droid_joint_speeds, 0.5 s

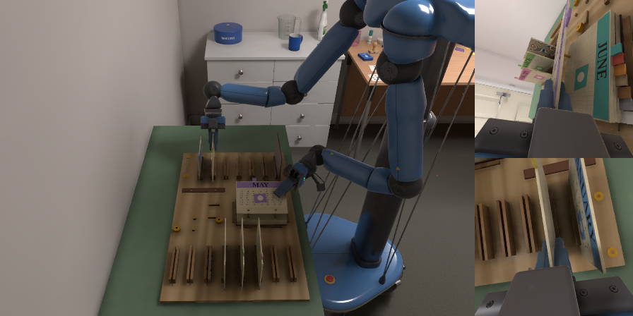R joints -5 28 74 32 -97 -80, 598 -56 83, 0 53 -85, 100 0 0, 7. L joints -47 -25 109 -78 -89 19, 370 227 93, 70 68 -21, 1 -30 -95, 6. Torso joints 688. Base. Camera 525 1143 973, -1 -79 -62, -100 2 0

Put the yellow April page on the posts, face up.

[0.00, 0.00, 0.00, 0.00, 0.00, 0.00, 1.00, 0.00, 0.03, -0.19, 0.00, 0.03, 0.15, 1.00, 0.000, 0.000, 0.000, 0.000]
